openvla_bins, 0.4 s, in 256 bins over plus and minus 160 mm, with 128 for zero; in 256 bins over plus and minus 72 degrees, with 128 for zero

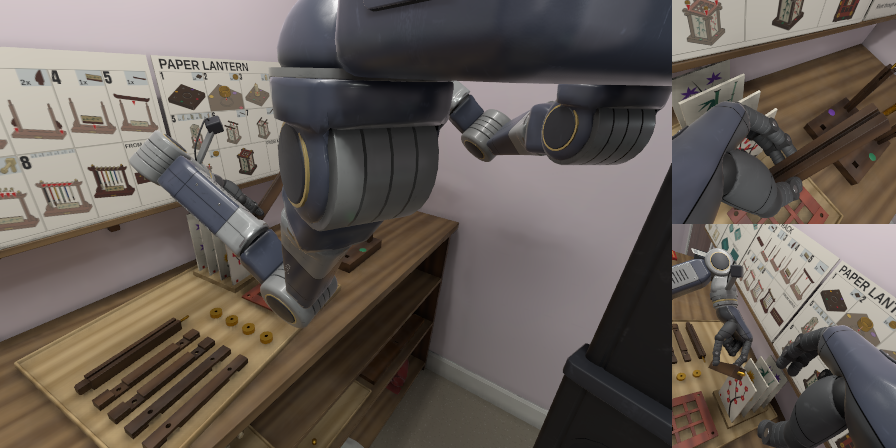R -20 -244 764, -29 94 15, -92 -23 -32, 56, tips 15 12 125, 23 83 126, 6 82 125, -10 40 66, -21 39 60. L -176 -29 728, 72 50 48, 48 14 -87, 17, tips 15 -31 124, 24 -63 125, 7 -63 125, -10 -43 56, -22 -42 51. Base. Camera 498, 3 -91 -41

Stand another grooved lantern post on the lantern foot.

128 128 128 128 128 128 149 128 128 128 128 128 128 128 128 128 128 128 128 128 128 128 182 92 160 141 148 113 7 128 128 128 128 128 128 128 128 128 128 128 128 128 128 128 128 128 128
